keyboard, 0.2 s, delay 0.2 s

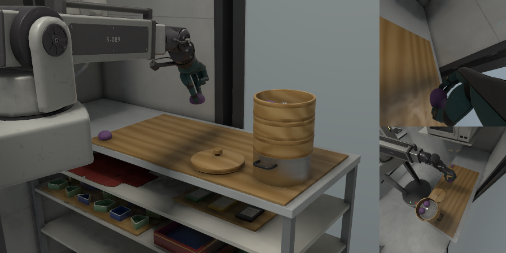R 14 342 1358, 32 95 -2, 8 -1 100, 40, tips 16 18 122, 23 74 123, 6 72 122, -8 31 76, -18 32 69. Base. Camera 523, -1 31 95, 100 2 0

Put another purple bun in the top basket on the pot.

> d35 r21 s25 k1 q1 x2
